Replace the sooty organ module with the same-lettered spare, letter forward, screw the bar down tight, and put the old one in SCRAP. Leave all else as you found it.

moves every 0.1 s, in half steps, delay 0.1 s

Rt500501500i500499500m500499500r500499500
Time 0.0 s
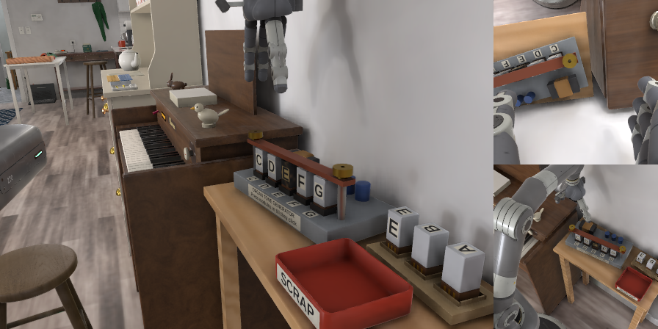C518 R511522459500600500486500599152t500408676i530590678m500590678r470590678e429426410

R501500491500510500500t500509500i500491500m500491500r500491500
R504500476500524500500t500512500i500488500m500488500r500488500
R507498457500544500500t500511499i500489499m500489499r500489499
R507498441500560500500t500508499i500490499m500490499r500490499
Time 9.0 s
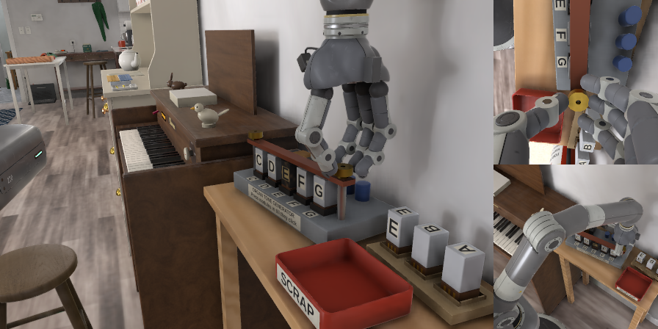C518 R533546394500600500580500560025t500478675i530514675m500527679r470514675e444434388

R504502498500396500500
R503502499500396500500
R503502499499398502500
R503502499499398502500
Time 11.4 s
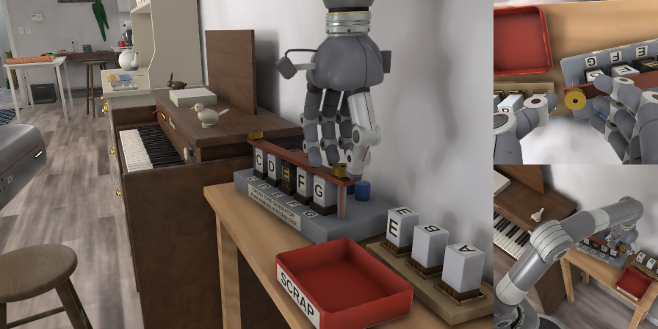C518 R534545394500600500496500600047t500464676i530532678m500534678r470532678e445435383

R500500500500600500500
R500500500500600500500
R500500500500600500500
R500500500500598500500
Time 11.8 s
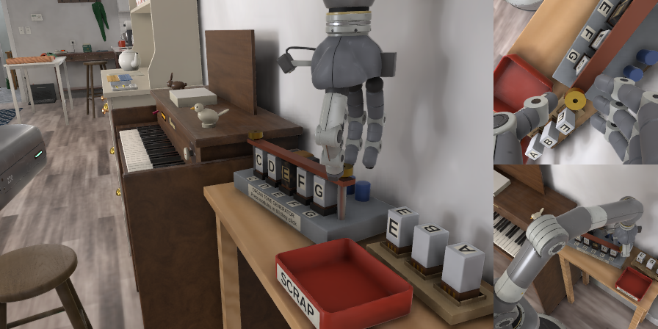C518 R534546394500600500567500574046t500464676i530533678m500534678r470533678e444435388

R500500500500598500500
R500500500500600500500
R500500500500600500500
R500500500500598500500
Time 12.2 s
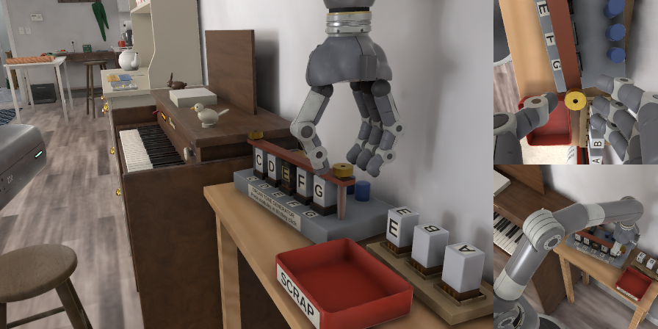C518 R534546394500600500600500507046t500464676i530533678m500533678r470533678e444435394

R500500500500598500500
R500500500500600500500
R500500500500600500500
R498500499500598500500
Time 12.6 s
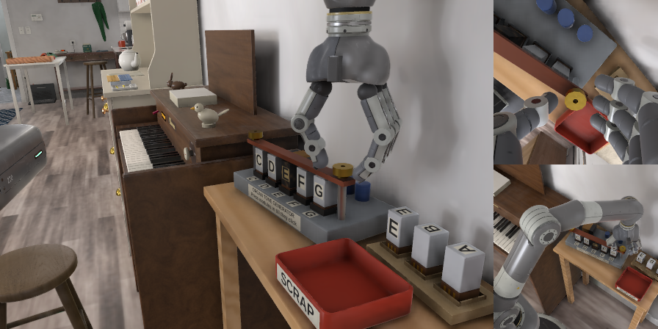C518 R534546394500600500577500436046t500464676i530533678m500533678r470533678e445435399

R498500499500598500500
R498500499500600500500
R500500500500600500500
R500500500498598499500
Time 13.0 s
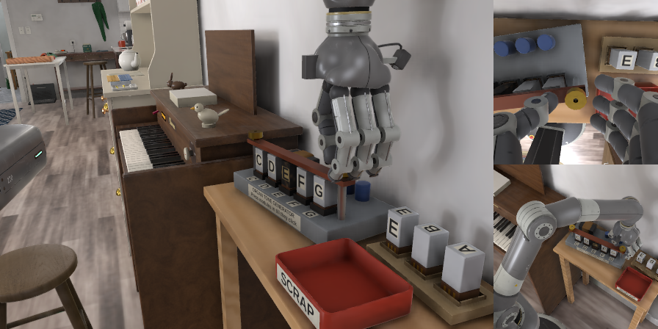C518 R534546394500600501511501401046t500464676i530533678m500533678r470533678e445436405

R500500500498600499500
R500500500500598500500
R500502500500584500500
R500504500500566500500
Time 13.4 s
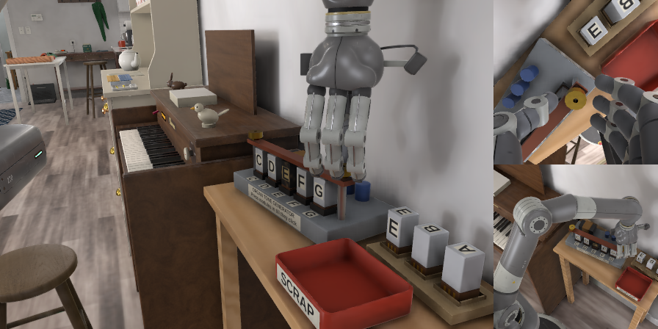C518 R534546394500600500442500418046t500464676i530533678m500533678r470533678e445437411

R498504499500538500500
hold
hold
hold
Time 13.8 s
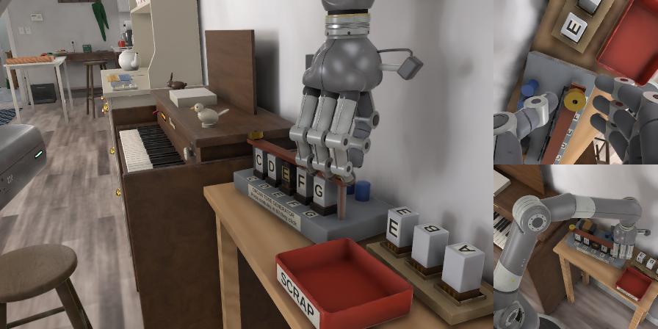C518 R534546394500600500430500429046t500464676i530533678m500533678r470533678e445438413

R503500502t500504500i500496500m500495500r500496500
R506502506t500512500i500488500m500488500r500488500
Rm500488500r500488500
Rt500512500i500489500m500488500r500489500
R500500500t500499500i500502500m500499499r500502500
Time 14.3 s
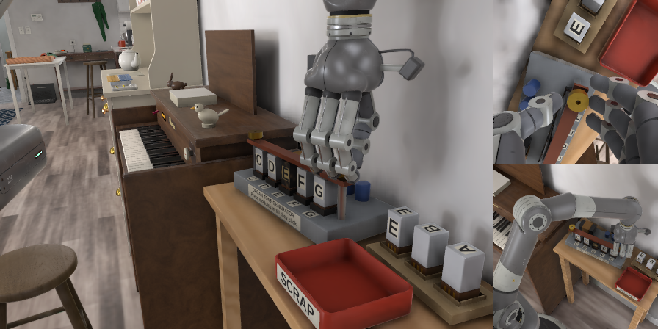C518 R534547395500600500430500429029t500473676i530523678m500526679r470523678e445438413

R502502501500496500500t500500498i500502499m500498498r500502499
R501502503500480500500t500504497i500501498m500496497r500501498
R499500502500458500500t500507497i500497499m500494498r500497499
R500498500500428500500r500498499
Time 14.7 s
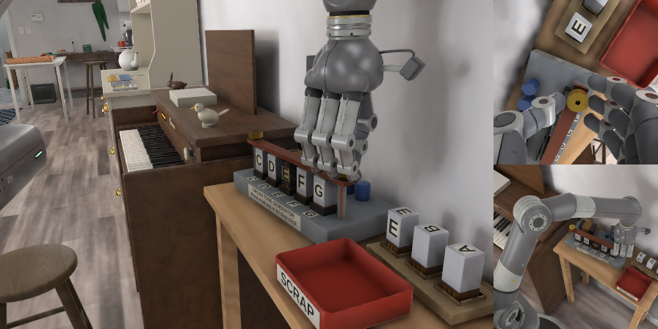C518 R534547395500600500438500422027t500476674i530523677m500526678r470522677e445438412

R500500500500402500500t500507498i500496499m500492498r500497499
R498498499500394500500m500491498r500497499
R498498499500394500500i500497500r500497500
R498500499500392500500
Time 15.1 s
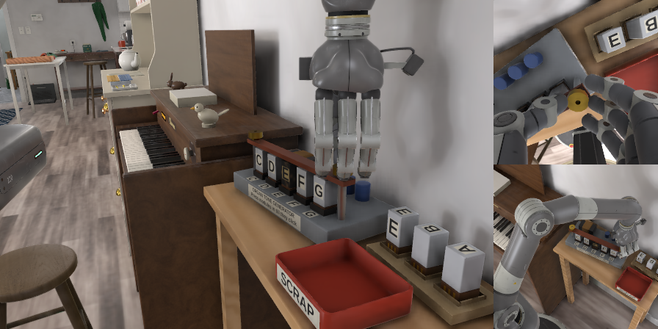C518 R534547395500600500506500400025t500477674i530519676m500526678r470519676e445436405

R498498499500392500500t500507498m500490498
R498498499502394501500i500499500r500499500
R498500499502394501500r500499500
R499500497500392500500t500507498m500489497
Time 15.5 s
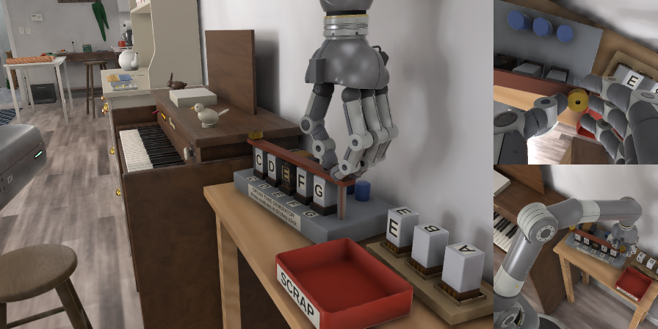C518 R533547394500600500577500436025t500478674i530518677m500526679r470518676e444435398

R499500497500392500500r500499500
R499500497500396500500t500508498
R501500498500398500500i500499500
R501500498500398500500
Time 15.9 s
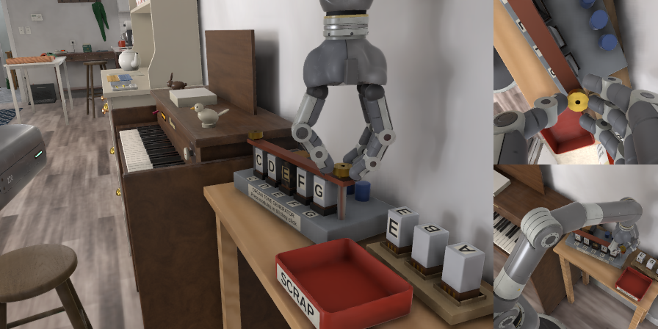C518 R533547394501600500599500513025t500478674i530517677m500526679r470517676e444434392

R501500498502398501500
R501500498499398502500
R501500498500398500500
R502500501500408500500
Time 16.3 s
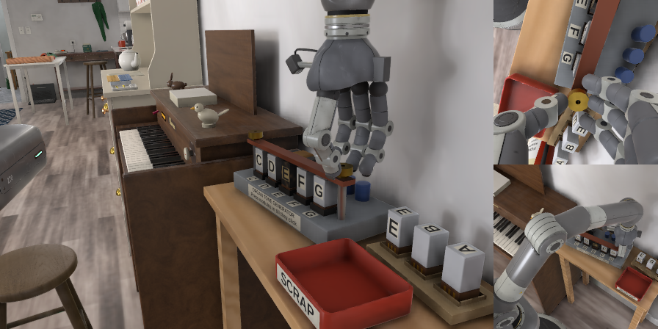C518 R533546393500600500561500579025t500478675i530517677m500526679r470517676e444435387

R502500501500422500500
R500500500500450500500
R500500500500480500500
Rt500506498
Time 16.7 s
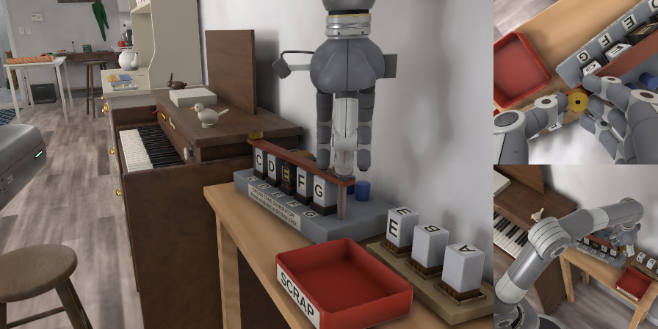C518 R534546393500600500518500598025t500478675i530517677m500526679r470517676e445435384

Rt500502500i500502501m500491498r500502501
Rm500492499
Rt500501500i500501500m500497499r500501500
R498498499t500501499i500499499m500500499r500499499
Rt500499499i500501499m500502499r500501499
R500498500t500498500i500503500m500503500r500503500
R498480503500506500500t500496500i500505500m500504500r500505500
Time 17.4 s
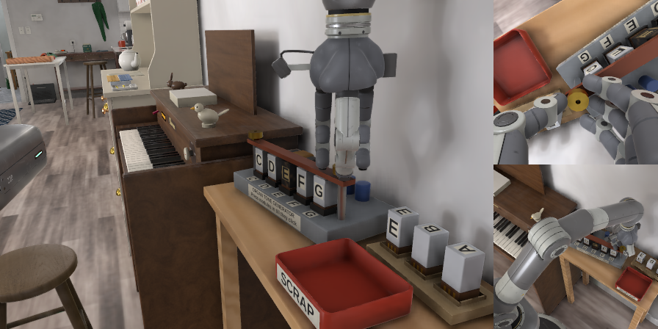C518 R534546393500600500516500599028t500476675i530518676m500528679r470518676e444435384

R497460505500512500500t500490500i500513501m500508500r500512501
R491464518500538500500t500483500i500519501m500514499r500519501
R485484531500572500500t500485500i500517501m500510499
R479498539499588502500t500489501i500511501m500505500r500511501
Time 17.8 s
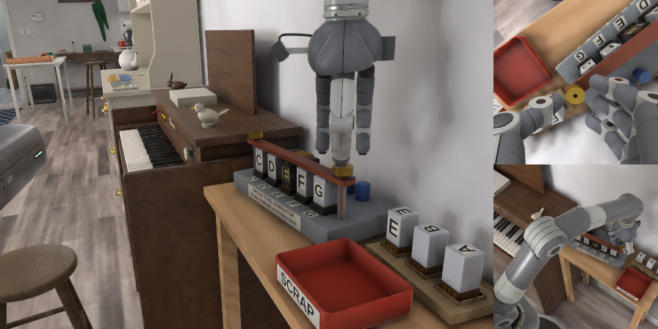C518 R532540396501600500538500593049t500465675i530532677m500538678r470532677e441432388

R478498541500590500500m500501500r500505501
R479498539500590500500r500503501
R479500539500590500500i500501500
R481500540502590501500i500501500
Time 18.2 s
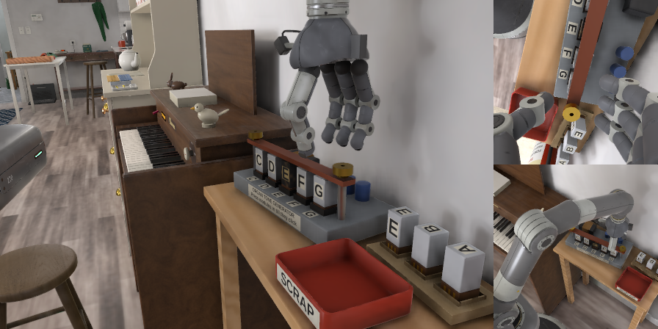C518 R528540405500600500588500547059t500458676i530540678m500541678r470540678e438430395

R479500539502590501500
R479500539500590500500
R479500539500590500500
R479500539500590500500
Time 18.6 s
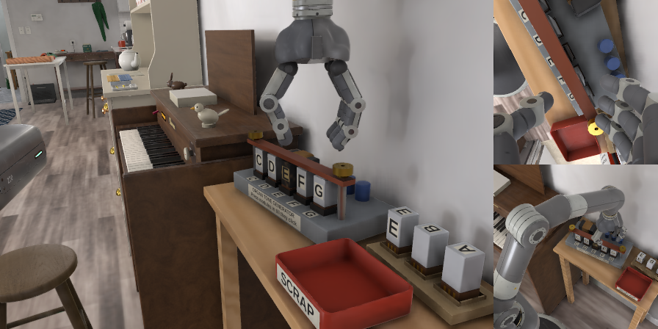C518 R523540414500600500598500479060t500458676i530540678m500541678r470540678e434428402

R479500539500590500500
R479500539500590500500
R479498539500590500500e484494521
R479500539500590500500
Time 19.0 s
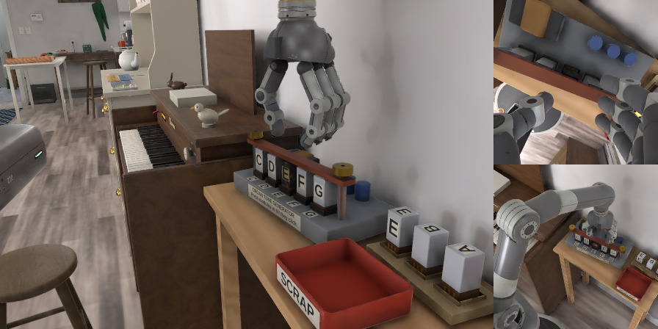C518 R519540423500600500562500421060t500458676i530540678m500541678r470540678e431427408

R479500539500590500500
R479500539500590500500
R479500539500590500500
R479500539500590500500
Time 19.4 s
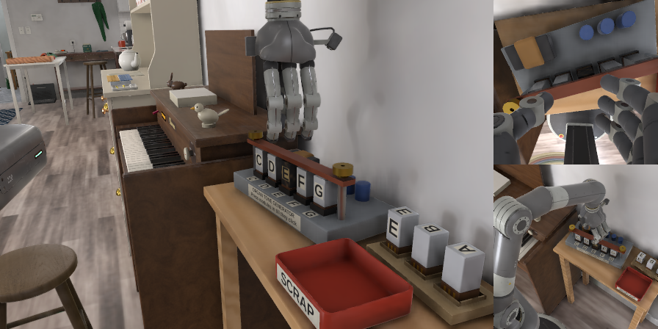C518 R514540431500600500497500400060t500458676i530540678m500541678r470540678e427426414

R481500540500590500500
R481500540500590500500
R479500539500590500500
R479500539500590500500
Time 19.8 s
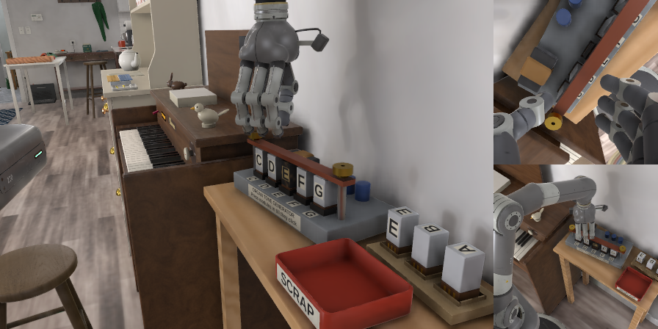C518 R509540440500600500433500425060t500458676i530540678m500541678r470540678e423426420

R479500539500590500500
R484500532500572500500
R489500521500546500500
R492500512500530500500
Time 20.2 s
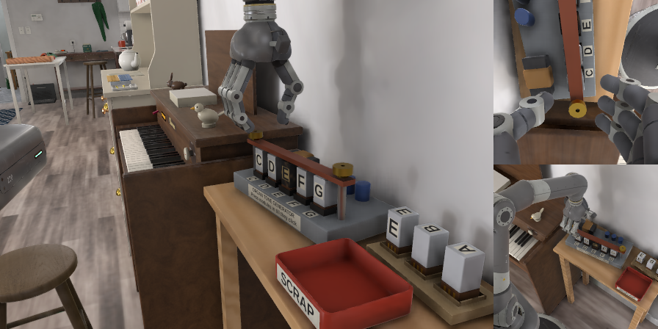C518 R505540448500600500403500475060t500458676i530540678m500541678r470540678e420426425

R493500510500526500500
R493500510500526500500
R493502510502526501500e486510536
R493502510502526501500e476520563
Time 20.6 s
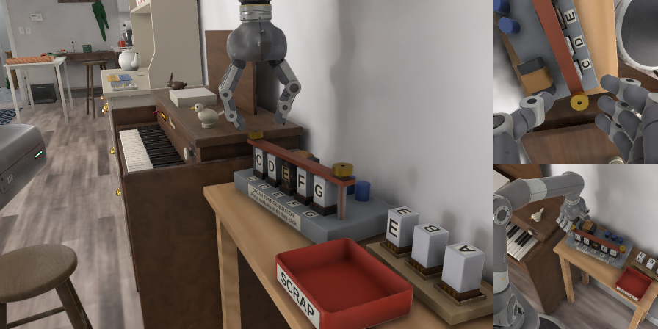C518 R504540450500600500400500496060t500458676i530540678m500541678r470540678e418427429

R492504516500528500500e472528577
R492510516498534499500e469540592
R494510513498530499500e474542581
R497506508500514500500e487524542
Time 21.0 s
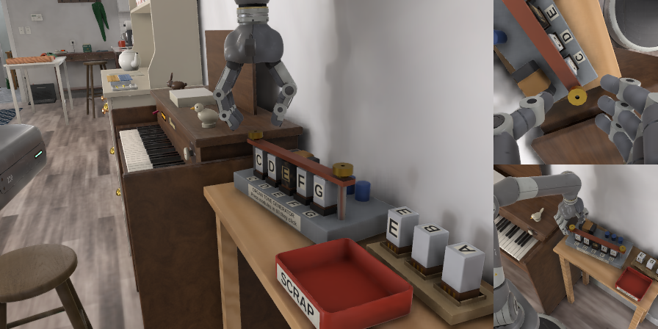C518 R502541453500600500402500520060t500458676i530540678m500541678r470540678e411435447

Re498508511
hold
hold
R502510501t500508500i500492500m500492500r500492500
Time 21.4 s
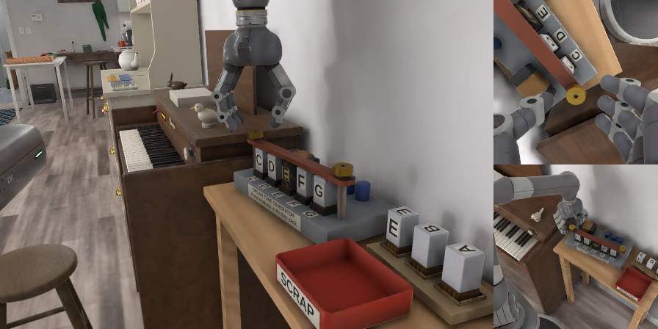C518 R502542454500600500403500523060t500458676i530540678m500541678r470540678e411436448

R504520498t500512500i500488500m500488500r500488500e505516518
R504522498t500512500i500488500m500488500r500488500e504520524
R502518501t500513500i500488500m500488500r500487500e503516521
R501510498t500513500i500488500m500488500r500487500
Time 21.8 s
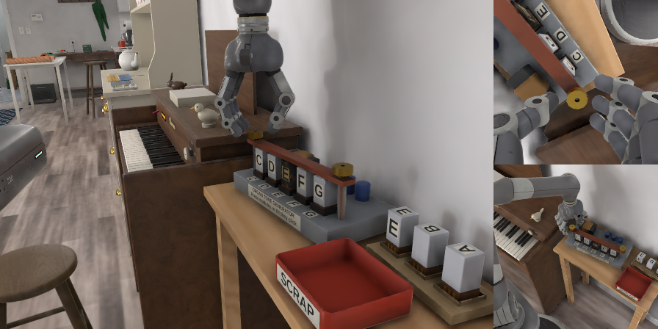C518 R503545454500600500403500523041t500467676i530530678m500531678r470531678e411439451

R501504498t500503499i500498499m500499499r500498499
Rt500505498i500499499m500497499r500499499
Rt500509495i500498498m500494497r500498498
Rt500514494i500494498m500491497r500495498
